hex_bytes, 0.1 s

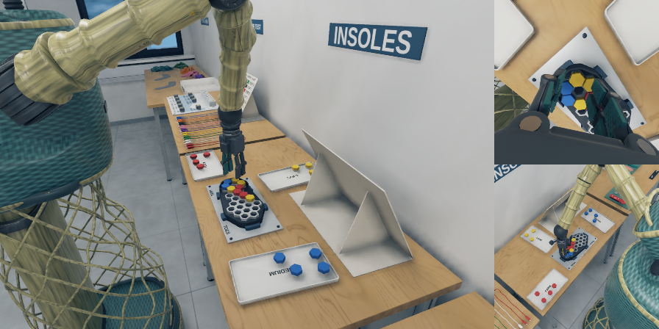R -75 547 977, 0 100 -2, 80 -1 -60, 48. Base. Camera 641, -2 47 88, 100 4 0

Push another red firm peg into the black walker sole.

8906F17FC80980A7CE928800800800
